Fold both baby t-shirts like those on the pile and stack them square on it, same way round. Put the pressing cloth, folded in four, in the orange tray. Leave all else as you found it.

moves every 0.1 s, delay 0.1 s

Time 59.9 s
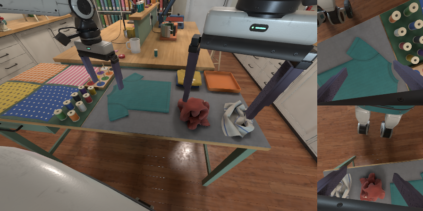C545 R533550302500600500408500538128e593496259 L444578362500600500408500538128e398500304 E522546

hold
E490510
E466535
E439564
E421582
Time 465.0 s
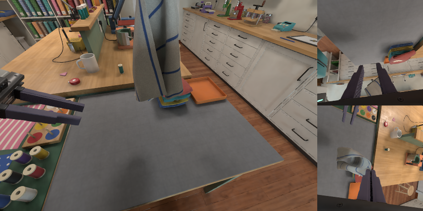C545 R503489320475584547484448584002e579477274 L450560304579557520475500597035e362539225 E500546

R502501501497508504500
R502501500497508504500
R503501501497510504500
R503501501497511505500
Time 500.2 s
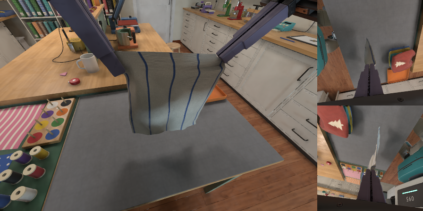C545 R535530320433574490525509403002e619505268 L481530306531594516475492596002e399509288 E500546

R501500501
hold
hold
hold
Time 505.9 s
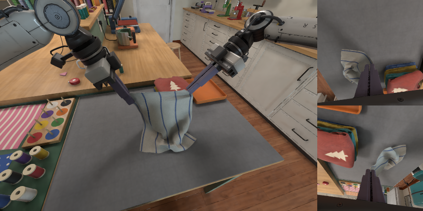C545 R528572343435574483525500403002e607518288 L476574330533594509475500597002e391535289 E500546

R501499500 L500499499
R501496498 L500496497500500501500
R500491495 L501493494
R501486493 L501488491500500502500
R501483491501500501500 L501483490
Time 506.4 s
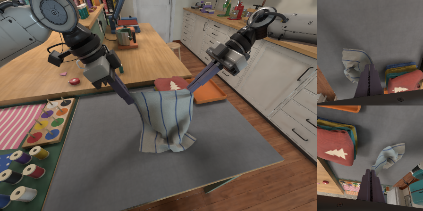C545 R529568342435574483525500403002e608516287 L476571328532594509475499597002e392534290 E500546

R501482490 L501481490500500502500
R501481490 L501481490500500502500e503486501
R500480490501500501500 L500481490500500503500e502484500
R500480489 L500481490500501503500
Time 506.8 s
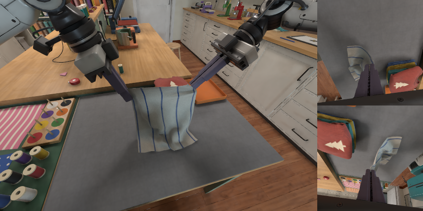C545 R529560337434574485525502403002e611513282 L476563323529595510475498597002e393528290 E500546

R500481489501500501500 L500481490501501503500
R500481490501500502500 L500481490501500502500
R500480490501500502500 L499481489501500502500
R499480490501499502500 L498481489501500503500
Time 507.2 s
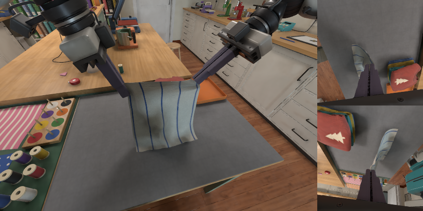C545 R529552333432572486525505403002e614511278 L476554319525596511475495597002e395522290 E500546

R498480489501499501500 L498481490501500504500
R497480489502500502500 L497481490501500504500
R496481489503500502500 L496481489502500503500e501480494
R495480490503500502500 L495481489502500503500e498475489
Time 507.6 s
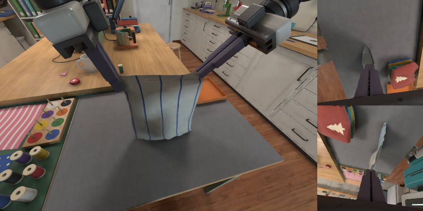C545 R528543328430571488525509404002e616509275 L475546314520597514475491596002e396515289 E500546

R494480490502500502500 L493481489502500504500e499474488
R494482490502500502500 L493482490502500504500e499476488
R495486492502499502500 L495486492502499503500e499481489
R496489494502499501500 L496490494501500502500e500487492
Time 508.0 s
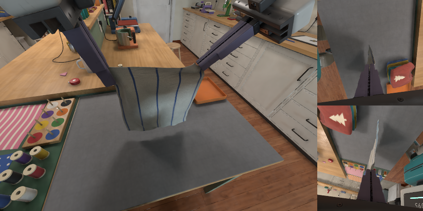C545 R525535324429569491525513404002e617507272 L472538310514598517475487596002e396505284 E500546

R498495497501500501500 L498495498e500493495
L499498500500500500500e500497498
R500500500 L500500500
hold
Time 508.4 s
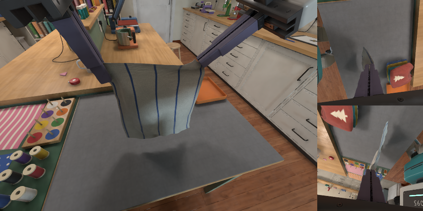C545 R525534323428569491525514404002e618507271 L471537309513598517475487596002e396503283 E500546

hold
B500500504
B500500516
B500500534
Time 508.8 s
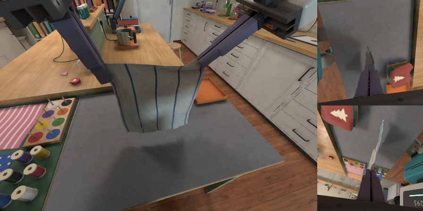C545 R525534323428569491525514404002e618507271 L471537309513598517475486596002e396503283 E500546

B500500550
R498500500 L498500500 B500500558
B500500558
B500500551
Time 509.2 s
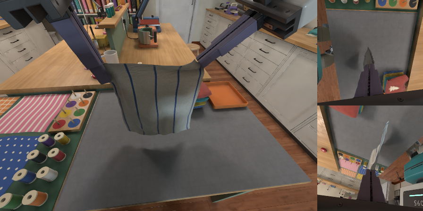C545 R524534323428569491525514404002e618507271 L471537309514598517475486596002e396503283 E500546

B500500537
L501500500 B500500518
R502500500
L502500500
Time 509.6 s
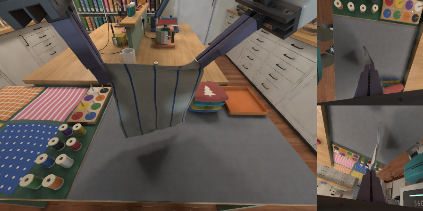C545 R525534323428569491525514404002e618507271 L471537309514598517475486596002e396503283 E500546

hold
hold
hold
hold
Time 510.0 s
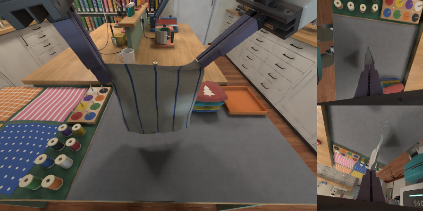C545 R525534323428569491525514404002e618507271 L472537309514598517475486596002e396503283 E500546

hold
hold
hold
hold
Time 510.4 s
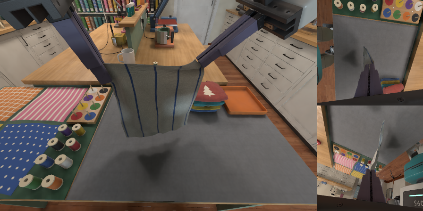C545 R525534323428569491525514404002e618507271 L472537309514598517475486596002e396503283 E500546

hold
hold
hold
hold
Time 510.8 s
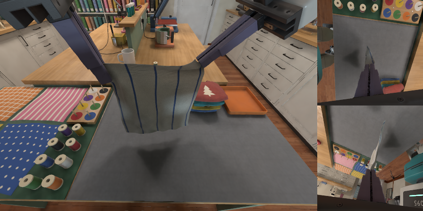C545 R525534323428569491525514404002e618507271 L472537309514598517475486596002e396503283 E500546

hold
hold
hold
hold
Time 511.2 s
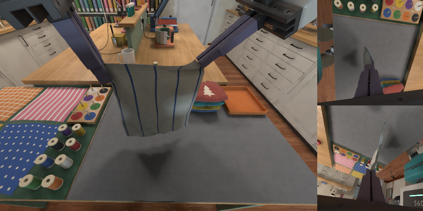C545 R525534323428569491525514404002e618507271 L472537309514598517475486596002e396503283 E500546

hold
hold
hold
hold
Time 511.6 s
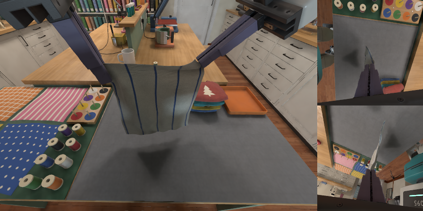C545 R525534323428569491525514404002e618507271 L472537309514598517475486596002e396503283 E500546

hold
R499500497 L499501497
R498501493499501500500 L497501495499501500500
R496501488499502500500 L495501492499502500500
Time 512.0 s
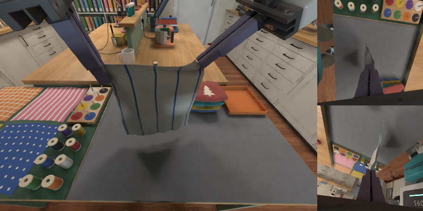C545 R524534321428569492524514404002e618507271 L471537308514598517476487596002e395503283 E500546

R495502485499503500500 L494502490499503500500
R495503483498503500500 L493503488498503500500
R494503482498502500500 L492503488498503500500
R494502482498502500500 L492503488498503500500
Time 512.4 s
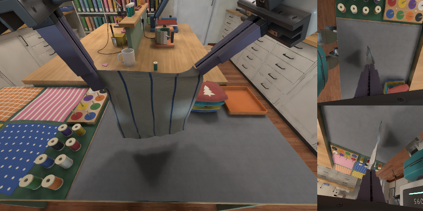C545 R522535314428569493520512403002e621508267 L468538303514598514480489597002e392505281 E500546

R494502481498503499500 L492502487498503500500
R494503481498503499500 L492502487498503500500
R494503482498503500500 L493502487498503500500
R493503482498503500500 L493503487498503500500
